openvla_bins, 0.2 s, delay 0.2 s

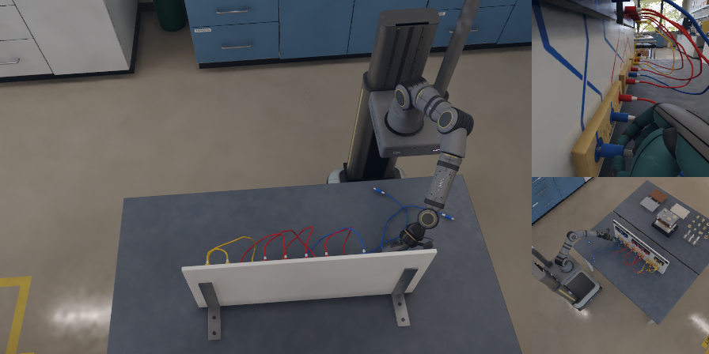R 394 310 1572, -5 98 19, -99 -7 9, 2, tips 11 28 90, 15 48 93, 5 38 53. Base. Camera 1574, -3 -54 -84

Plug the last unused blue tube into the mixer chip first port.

127 129 128 126 130 131 0 128 128 128 128 128 128 128 128 128 128 128 128
